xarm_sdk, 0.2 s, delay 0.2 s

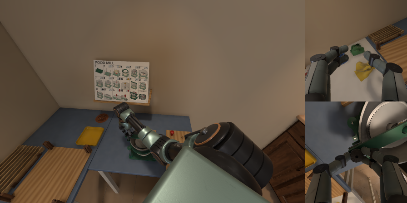R 555 -299 203, 0 1 -100, -98 -19 0, 20, tips 0 -19 145, 12 18 146, -12 18 146. L 507 367 364, 84 43 -34, 29 -87 -39, 32, tips 0 25 145, 12 -24 147, -12 -24 147. Base. Head -48 40. Camera 110 -63 896, 51 -57 -64, -75 -66 0
right.set_servo_cartesian([555.0, -299.2, 203.2, -179.8, 0.4, -79.2])
right.set_gripper_position(135)
right.move_thumb(0.0, -19.1, 145.0)
right.move_index(11.5, 18.1, 146.1)
right.move_middle(-11.5, 17.9, 146.4)
left.set_servo_cartesian([507.5, 367.4, 363.9, -131.2, -59.2, -25.9])
left.set_gripper_position(217)
left.move_thumb(0.0, 25.1, 145.4)
left.move_index(11.5, -24.4, 147.0)
left.move_middle(-11.5, -24.0, 146.7)
base.move(0.0, 0.0, 0.0)
head.move(-48.4, 40.0)

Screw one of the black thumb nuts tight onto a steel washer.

right.set_servo_cartesian([554.5, -299.3, 203.4, -179.9, 0.4, -41.5])
right.set_gripper_position(195)
right.move_thumb(0.0, -24.1, 145.2)
right.move_index(11.5, 23.5, 146.3)
right.move_middle(-11.5, 23.3, 146.6)
left.set_servo_cartesian([507.5, 367.2, 364.0, -131.2, -59.1, -25.9])
left.set_gripper_position(221)
left.move_thumb(0.0, 25.7, 145.3)
left.move_index(11.5, -24.5, 147.0)
left.move_middle(-11.5, -24.8, 146.7)
base.move(0.0, 0.1, 0.0)
